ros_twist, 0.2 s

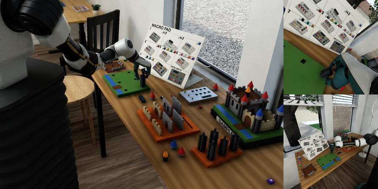R 648 -224 79, 2 0 -100, 79 -62 2, 20, tips 15 23 124, 15 72 125, 6 43 72, -10 40 63, -21 39 56. Base. Camera -541 -785 728, 78 37 -50, 43 -90 0

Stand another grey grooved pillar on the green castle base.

twist: {linear: {x: -0.011, y: -0.022, z: 0.127}, angular: {x: -0.02, y: -0.03, z: -0.06}}
gripper: {position: 0.020}
thumb: {thumb_x: 0.000, thumb_y: 0.000, thumb_z: 0.000}
index: {index_x: 0.000, index_y: 0.000, index_z: 0.000}
middle: {middle_x: 0.000, middle_y: 0.000, middle_z: 0.000}
ring: {ring_x: 0.000, ring_y: -0.005, ring_z: 0.006}
little: {little_x: 0.000, little_y: 0.000, little_z: 0.000}
cmd_vel: {linear: {x: 0.000, y: 0.000}, angular: {z: 0.00}}
